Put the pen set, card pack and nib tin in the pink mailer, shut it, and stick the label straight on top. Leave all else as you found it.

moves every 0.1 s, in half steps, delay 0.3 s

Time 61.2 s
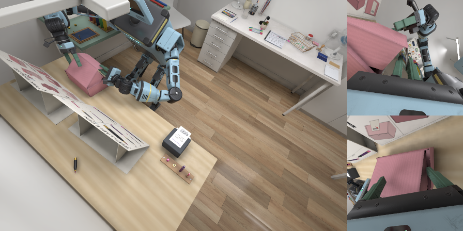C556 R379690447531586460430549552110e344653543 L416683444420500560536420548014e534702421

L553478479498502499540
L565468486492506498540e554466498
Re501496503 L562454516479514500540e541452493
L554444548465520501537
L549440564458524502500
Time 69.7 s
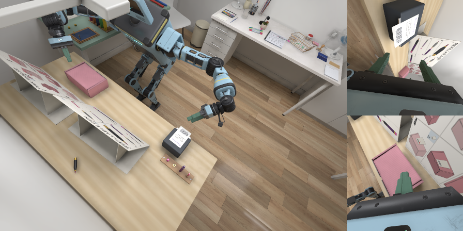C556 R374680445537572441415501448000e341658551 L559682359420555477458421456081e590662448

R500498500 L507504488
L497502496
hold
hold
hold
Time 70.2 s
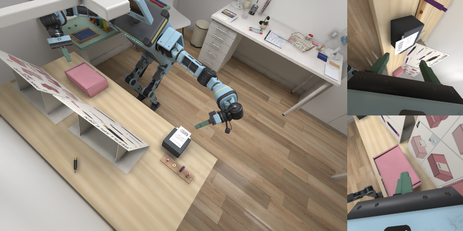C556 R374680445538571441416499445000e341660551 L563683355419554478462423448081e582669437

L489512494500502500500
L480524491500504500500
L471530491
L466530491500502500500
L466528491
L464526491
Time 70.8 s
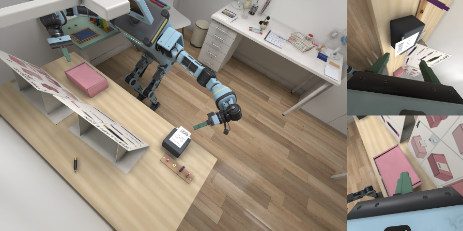C556 R374680445538571441416500445000e341660551 L560686353419555480461423449081e581671436

L468520492
L475516495
L486510497
hold
hold
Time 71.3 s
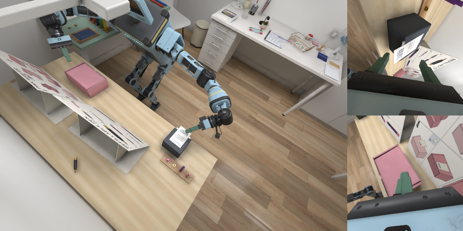C556 R374680445538571441416500445000e341660551 L551693351419555480461423449081e581672437

L500500500500500500460
L500500500500500500460
L500500500500500500460
L500500500500500500460
L497498496500500500460
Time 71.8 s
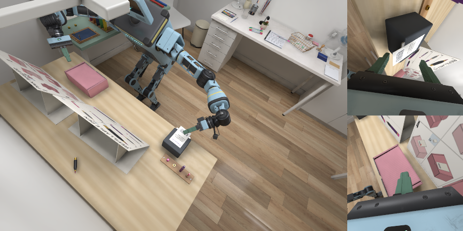C556 R374680445538571441416499445000e341660551 L550694351419555480461423450067e581672437

L496502495500500500461
hold
hold
hold
hold
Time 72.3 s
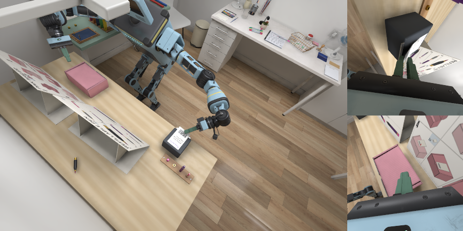C556 R374680446538571441416499445000e341660551 L550694350419555480461423449000e581672436

hold
L504492505493500505500
L506478510484500512500
L511460517476502519500
L513444523470502525500
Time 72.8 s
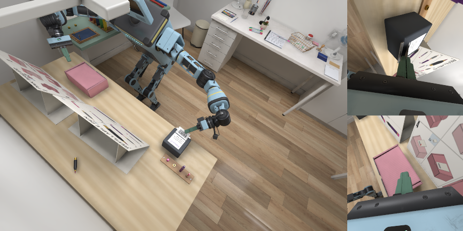C556 R374680445538571441416500445000e341660551 L550693350418553479462421451000e582672438

L492434535472502521500e539444553
L468428551481506514500e535440561
L446430561489508512500e529450555
L433442564494510511500
L424452563498512512500
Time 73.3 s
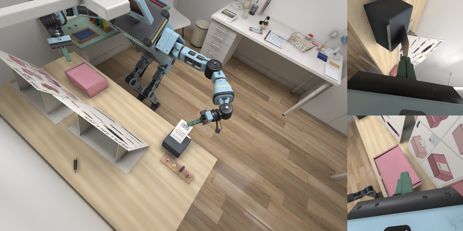C556 R374680445538571441416500445000e341660551 L547676360409531472477407473000e592658451

L418460562499512513500
L412468561499512513500
L410474560499510513500
L410480560500510512500
L411484558502510513500
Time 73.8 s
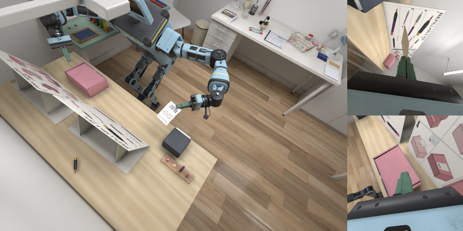C556 R374680445538571441416500445000e341660551 L525665377404519481485404477000e596650461

L408488554502508513500
L406492555500508512500
L408494554500506512500
L408498554500506512500
L407502554501506510500
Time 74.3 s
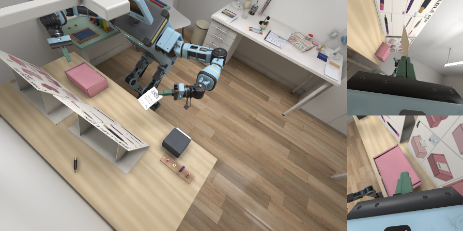C556 R374680445538571441416500445000e341660551 L499662393401509488494403477000e597651462

L405504553501504510500
L406506551501502510500
L408508550500502509500
L408512550499500506500
L409514548499500506500
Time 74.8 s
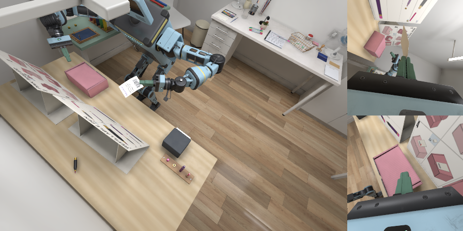C556 R374680445538571441416499445000e341660551 L476662405400500492502403475000e594658454

L430510537499500506500
L458506522
L474504513499498502500
L474504513
L474506513
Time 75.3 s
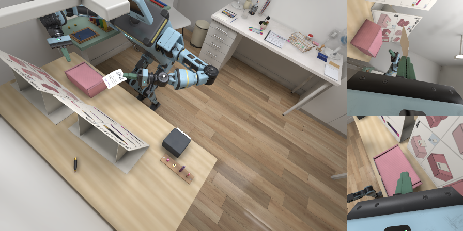C556 R374680445538571441416500445000e341660551 L456665416400495492507403476000e585669440

L475506512499498502500
L477506513e478546486
L458512522499498502500e454578475
L428520536497496501500e418620462
L411524542496492503500e388636463
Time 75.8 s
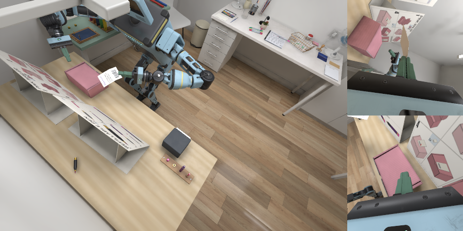C556 R374679445538571441416499445000e341660551 L448667420401494491508403477000e580677436

L409524546495490502500e376624477
L410526547492490498500e368608491
L411530545490488497500e370592504
L411534542490486497500e367588522
L411536545489484494500e369580535
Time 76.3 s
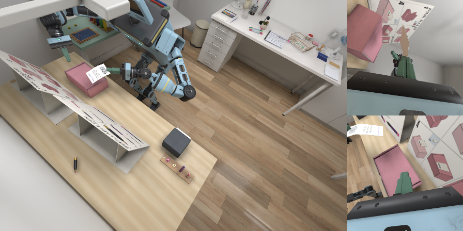C556 R374680445538571441416499445000e341659551 L424674432401494484509402483000e550709428

L417538543487482491500e379560541
L420538541485482490500e389546544
L437532531487484491500
L458524522490488492500
L477514513494492494500
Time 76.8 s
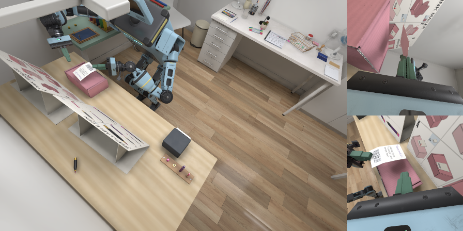C556 R374680446538571441416500445000e341660551 L401685443405498470504400496000e516728437

L491506504
hold
hold
R501502498 L502502501
R510508490 L509506505500498500500
